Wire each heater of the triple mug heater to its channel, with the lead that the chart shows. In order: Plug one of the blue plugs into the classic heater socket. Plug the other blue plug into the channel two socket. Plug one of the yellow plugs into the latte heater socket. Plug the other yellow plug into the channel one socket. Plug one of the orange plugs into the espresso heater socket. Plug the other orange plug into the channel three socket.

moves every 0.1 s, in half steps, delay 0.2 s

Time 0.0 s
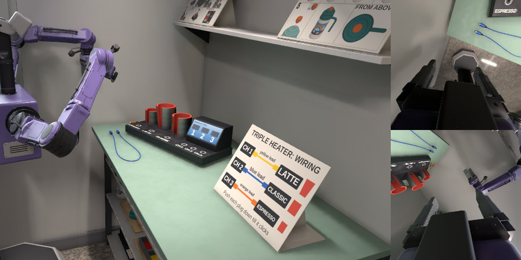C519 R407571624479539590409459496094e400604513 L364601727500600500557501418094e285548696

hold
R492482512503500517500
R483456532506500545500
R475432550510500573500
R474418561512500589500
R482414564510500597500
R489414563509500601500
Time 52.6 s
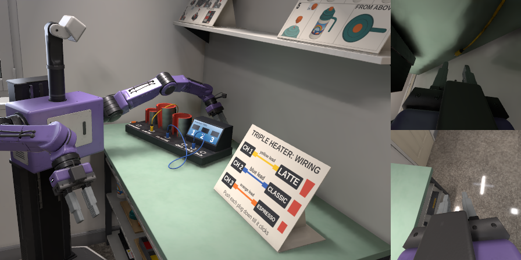C519 R443626440548573451428500431030e333592477 L550652720552577462558500581037e470589678

hold
hold
hold
hold
L518526491498494496504
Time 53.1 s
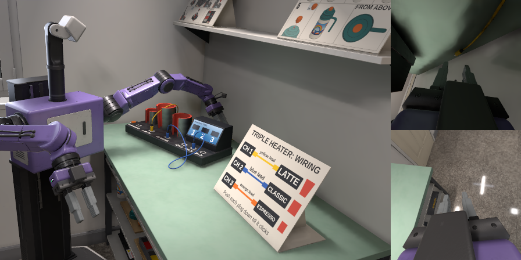C519 R443626440548573451428500431030e333592477 L550652720552577462558500581037e467587680

L537550484495486493500
L553574476492482491500
L559580476492482491500
L547572481
L533556485
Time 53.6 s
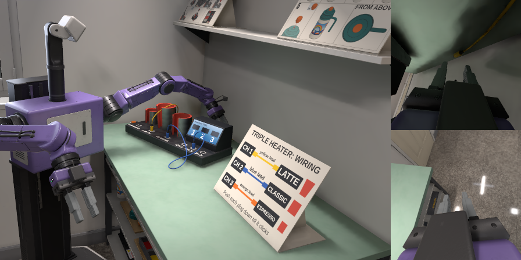C519 R443626440548573451428500431030e333592477 L554657718556575464555500584041e469590680

L518540491
L509526495
L505516497
L503508500501500498460
hold
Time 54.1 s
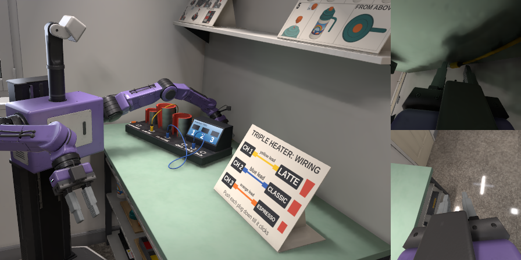C519 R443626440548573451428500431030e333592477 L560668716560572465550501586041e471597681

hold
hold
hold
hold
hold
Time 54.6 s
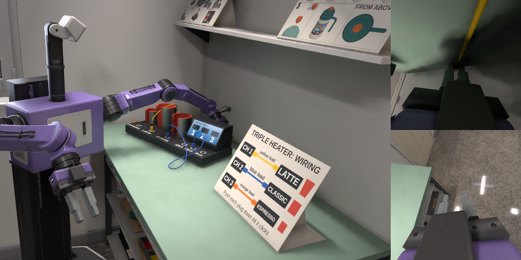C519 R443626440548573451428500431030e333592477 L560669716560572465550500586014e471598681

Le495498506
Le486494520
L500504500e477492531
Le471492538
Le468496541
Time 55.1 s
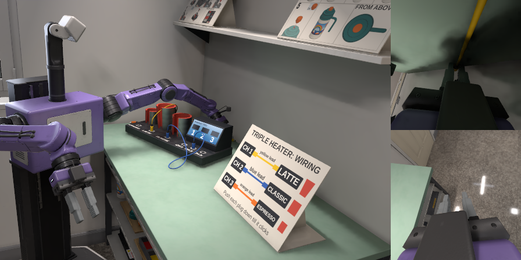C519 R443626440548573451428500431030e333592477 L560669715560572465550500586014e470597682

Le468500541
Le468504541
L501502498e469504537
L504486485502498501500e477486525
L510462469503498503500
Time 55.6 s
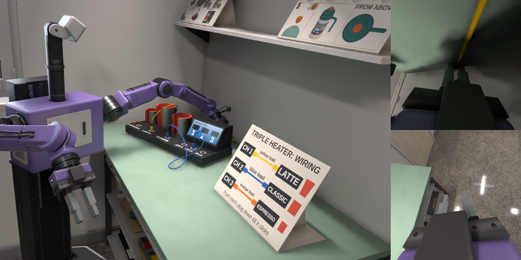C519 R442626440548573451428500431030e333592477 L561669715560572465550500586014e465596689

L515432447511494506500
L516406430515492510500
L512390416517490517500
L508382408515488523500
L499380403509490530500
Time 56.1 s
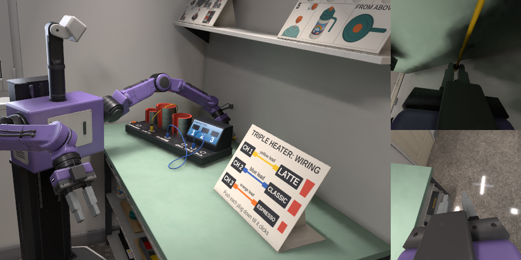C519 R443625440547573450428500431030e333592477 L562662710559574469548498587014e462588688

L489378397502492538500
L473378395497498542500
L458378393494504545500
L439384398499514546500
L421388404506524544500
